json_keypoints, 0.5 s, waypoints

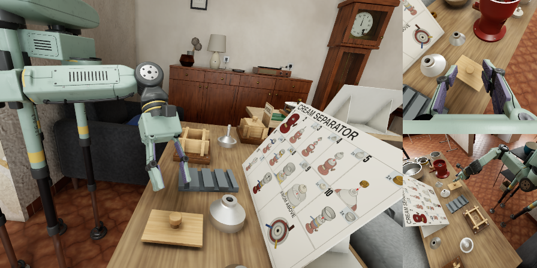R 640 -394 121, 37 -57 -73, -84 -55 0, 52. Base. Camera 692 -746 368, 0 93 -37, 99 4 10
{"arm": {"points": [595.1, -325.1, 208.8, 669.8, -373.9, 120.8, 609.3, -413.5, 121.2]}, "base": [0.0, 0.0, 0.000]}

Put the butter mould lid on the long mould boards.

{"arm": {"points": [596.2, -340.4, 176.3, 668.6, -394.4, 89.4, 605.8, -430.3, 89.4]}, "base": [0.1, 0.0, 0.000]}
